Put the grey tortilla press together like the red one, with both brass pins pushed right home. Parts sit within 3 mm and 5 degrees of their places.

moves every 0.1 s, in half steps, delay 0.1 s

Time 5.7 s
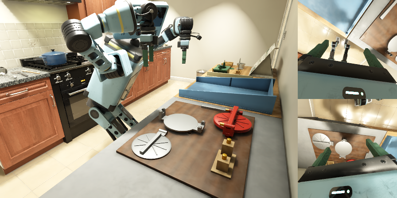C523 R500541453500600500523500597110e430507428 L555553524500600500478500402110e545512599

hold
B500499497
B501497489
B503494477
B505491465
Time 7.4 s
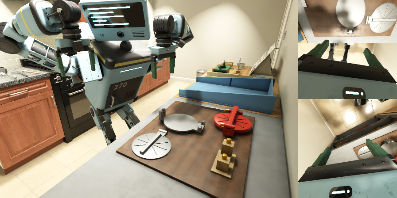C523 R427541415500600500575500566110e359507435 L514553441500600501426500433110e550512512

B506488452
B505490461
B503493472
B502495483
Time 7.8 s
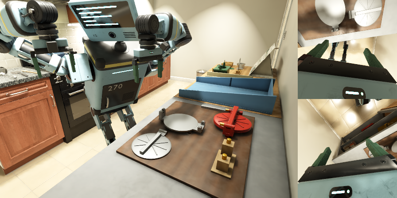C523 R408541414500600500583500555110e342507443 L498553427500600500417500444110e543512491

hold
hold
hold
hold
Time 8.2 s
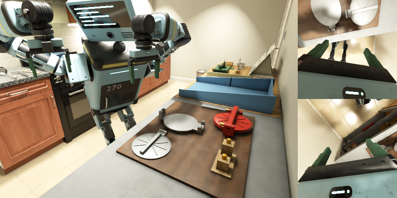C523 R406541414500600500584500554110e339507445 L495553426500600500416500446110e541512486

hold
hold
hold
R500500497501502498500
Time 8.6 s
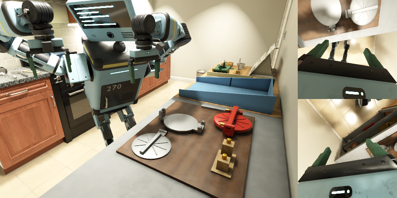C523 R406541414500600500584500554110e339507445 L495553426500600500416500446110e541512487

R496502492502506494500
R493502490502510491500
R491504486502512487500
R490506480504516485500
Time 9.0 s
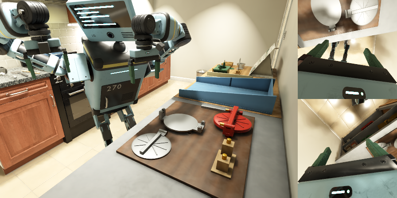C523 R405541412505600501587495549110e337510445 L495553426500600500416500446110e541512487

R489508474506518482500
R489512472507520480500
R489516467511524478500
R490520463513526475500e481556486
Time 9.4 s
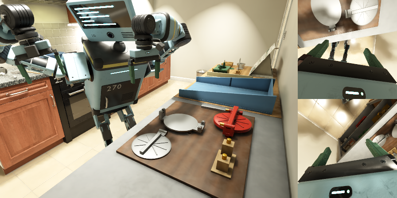C523 R402544406520598504592480535110e332519442 L495553426500600500416500446110e541512487

R494524461515526474500e483562482
R498528459516526475500e486572475
R505534456521526476500e494576468
R513540455523524475500e502578464
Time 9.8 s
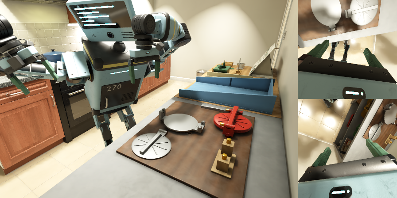C523 R401549397540591510590459512110e329533438 L495553426500600500416500446110e541512487

R523544455525522476500e510578460
R537544457527520477500e519576454
R551546458529518481500e533576449 Le500500500
R564548460532516484500e545576443
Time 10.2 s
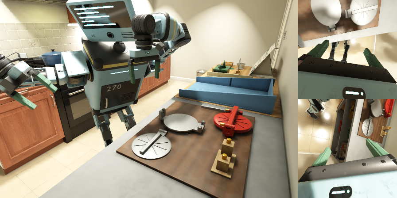C523 R408559388558579520581443488110e331550429 L495553426500600500416500446110e541512487

R578546466532512487500e556568442
R589546471532510491500e561556445
R601538478529506494500e572546444
R611534488527504500500e582538444
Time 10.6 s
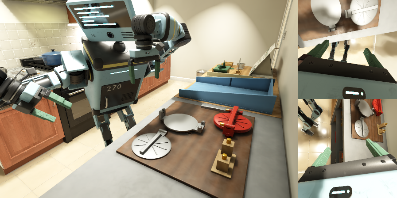C523 R426569380566567533575443466110e343566417 L495553426500600500416500446110e541512487

R620530497525502503500e587526447
R620528502521500508500e591516451
R614526507519500514500e593504455
R607524510516502522500e596496462
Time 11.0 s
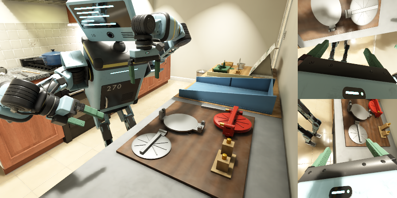C523 R452576380563563545577454456110e363572405 L495553426500600500416500446110e541512487

R602522514510502527500e599490467
R595520516506502529500e595478473
R588518518503504530500e590472480
R581512518499504529500e584468488
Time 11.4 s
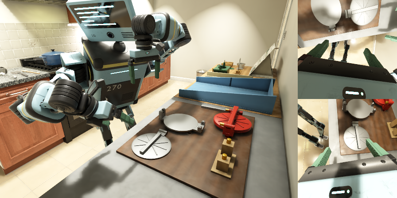C523 R475581383549572549584475452110e385569397 L495553426500600500416500446110e541512487

R573510519494504528500e580466492
R564508518491504526500e572464496
R557506517491506523500e564466500
R548502516489506522500e556466505
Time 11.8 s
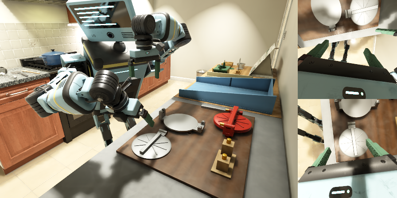C523 R490583388535583544586490450110e403562395 L495553426500600500416500446110e541512487

R540500513488506519500e550470507
R533500509488506516500e545472506
R528500506490506513500e537478507
R521498506493504510500e528478506
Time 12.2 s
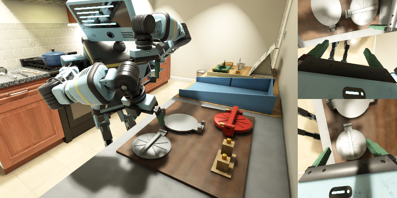C523 R499583390524590535585498447110e415555397 L495553426500600500416500446110e541512487

R515498504492502507500e519482504
R509500502495502504500
R504498501499502502500
hold
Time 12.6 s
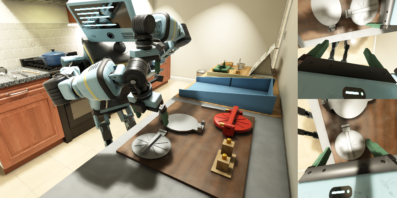C523 R502583391521593531583500445110e419551398 L495553426500600500416500446110e541513487

hold
R500524500500500500460 L517508500494502498460
R500546500500498500460 L540518500487506498460
R502554501500498500460 L573530499478510496460
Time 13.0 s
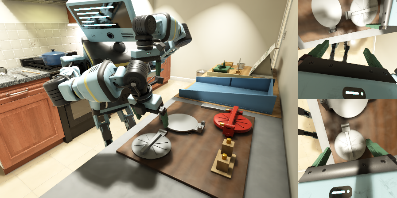C523 R501586391521593531583500445103e420552398 L498554426501600497415499447101e543513487

R502548501500500500460 L596538499472514494460
R502530501500500500460 L606542501469516492460e592524571
L607542500466516492462e589530578
L607544500466516492500e582540581
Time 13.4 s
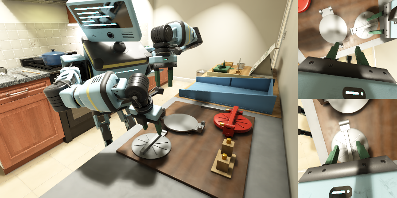C523 R502595391520593531584500445046e419558398 L519562426505597475410493457043e560517499

L609544501467516491500
L609542501467516488500
L609540501467514488500
L609540501467512488500
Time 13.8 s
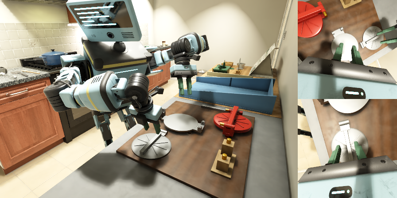C523 R502595391520593531584500445042e419558398 L543572426507586450405491471027e577528518

L606540501468512486500e536556582
L605540503468512486500e528552583
L600538502468512486500
L590534502472510487500
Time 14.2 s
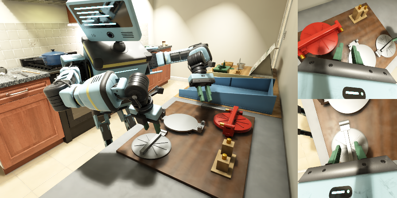C523 R502594391520593531584500445042e419557398 L567581426510570430402495482027e585541537

L572526501478508489500
L547516500485506494500
L529508501491502496500
L512504501494500498500
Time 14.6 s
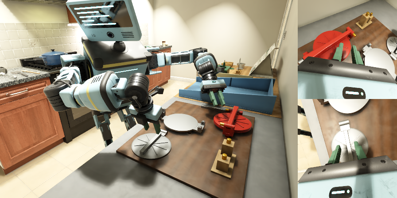C523 R502595391520593531584500445042e419557398 L581586427510559420401500488027e587549547

hold
L500500500500500500500
hold
hold
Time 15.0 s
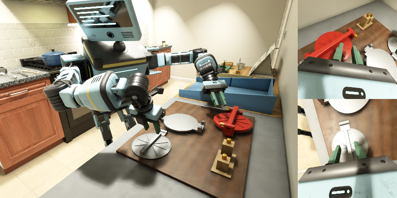C523 R502595391520593531584500445042e419557398 L582586427510557419401500488027e587550548

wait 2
R498518496
R495538494499502502500
R495550494
R496550495
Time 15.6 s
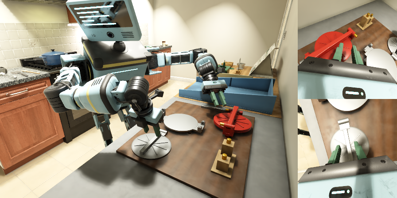C523 R501599390520593531583500445042e418559398 L582586427510557419401500488027e587550548

R498540499
R498524499
R500510500
hold
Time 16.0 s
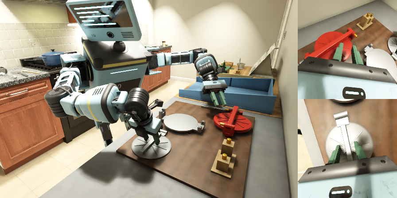C523 R501607390520593530583500445042e417564398 L582586427510557419401500488027e587550548

R500500500
R500500500500500500460
R500500500500500500460
R500500500500500500466
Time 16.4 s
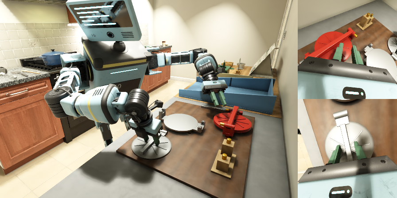C523 R501607390520593530583500445034e417564398 L582586427510557419401500488027e587550548

hold
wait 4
R500488500
R500474500
R502454501498492496500
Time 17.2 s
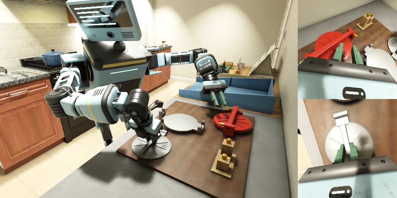C523 R501607390520593530583500445016e417564398 L582586427510557419401500488027e587550548

R507440508494480491500
R512440511489462484500
R516454515483446480500e507478500
R518470519479436477500e509488502
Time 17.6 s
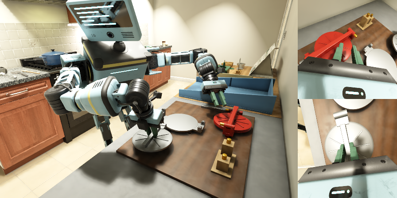C523 R502598391520594529591493459016e419560398 L582586427510557419401500488027e587550548

R519474522478434476500e509492502
R520474520478434476500e506490502
R518476519477434478500e509492502
R518476519477432481500e512496504
